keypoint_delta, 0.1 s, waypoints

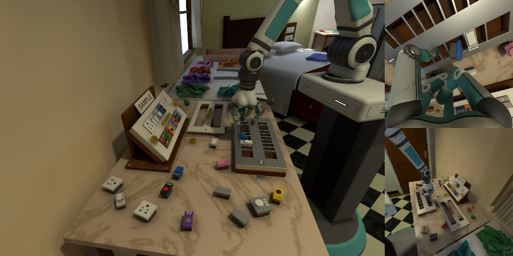R 188 414 731, -5 100 -1, -100 -5 -3, 32, tips 0 -45 146, -20 7 91, 8 11 146, -9 11 146, 14 4 117. Base. Camera 1294, -2 51 86, 100 5 0

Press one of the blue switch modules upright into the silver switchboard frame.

R505492490491502520488497485t500500500i500499502m499500500r500500499l502501497
